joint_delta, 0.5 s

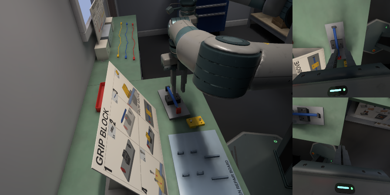R joints 100 34 -85 112 102 -97 -120, 536 -133 151, 0 0 -100, 32 -95 0, 3. L joints 106 32 -103 111 -79 81 11, 551 122 89, 1 0 -100, -91 -41 -1, 28. Torso joints 603. Base. Camera 498 778 597, 22 -74 -64, -97 -21 -9

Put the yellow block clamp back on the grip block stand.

R500500500499500500499497 L521658492663485520508554 B500500500
